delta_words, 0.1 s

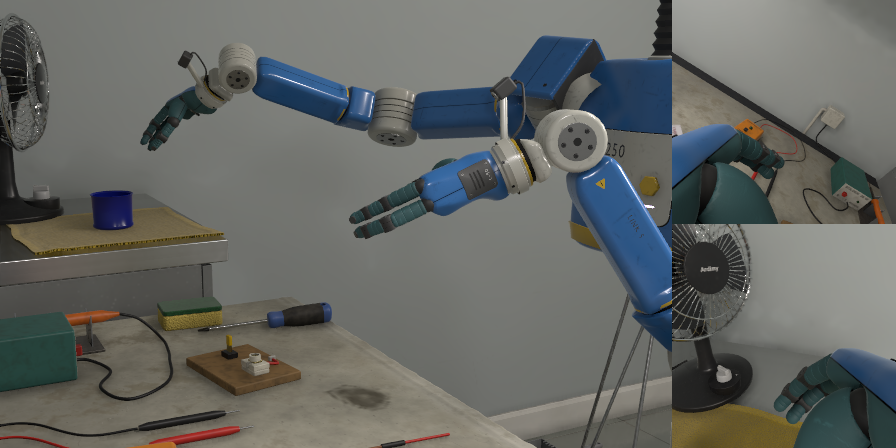R -350 148 1622, -60 76 -27, -41 0 91, 48, tips 15 16 124, 21 79 126, 4 78 125. L 61 169 1007, -70 37 61, 58 -21 79, 96, tips 15 12 123, 21 -106 124, 4 -106 125. Base. Camera 413, 0 19 98, 100 1 0

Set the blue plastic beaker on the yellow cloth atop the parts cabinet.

R right 1 away 1 tipaway 0 close 1t500500500i500500500m500500500 L left 1 down 1 near 1 B500500500
